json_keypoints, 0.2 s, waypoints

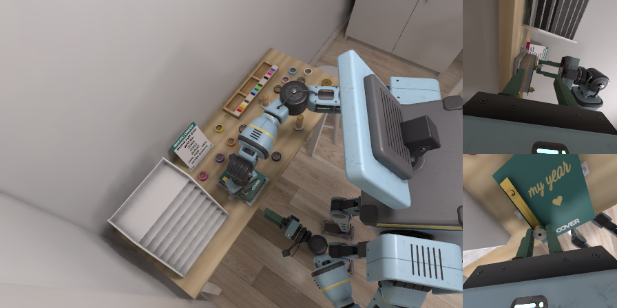R 543 9 81, 0 0 -100, -71 -70 0, 25. L 436 87 70, 91 -42 1, 0 2 100, 60. Base. Camera 417 404 1224, 16 -42 -89, -98 -18 -9
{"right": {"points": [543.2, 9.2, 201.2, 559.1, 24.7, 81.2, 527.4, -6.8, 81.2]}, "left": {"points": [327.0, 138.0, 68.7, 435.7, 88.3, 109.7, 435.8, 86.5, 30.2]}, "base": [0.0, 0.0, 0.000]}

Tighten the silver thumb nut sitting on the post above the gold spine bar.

{"right": {"points": [543.4, 9.2, 201.2, 559.6, 13.9, 81.2, 526.9, 4.0, 81.2]}, "left": {"points": [327.1, 138.1, 68.8, 435.8, 88.4, 109.9, 436.0, 86.6, 30.4]}, "base": [-0.1, 0.2, 0.000]}
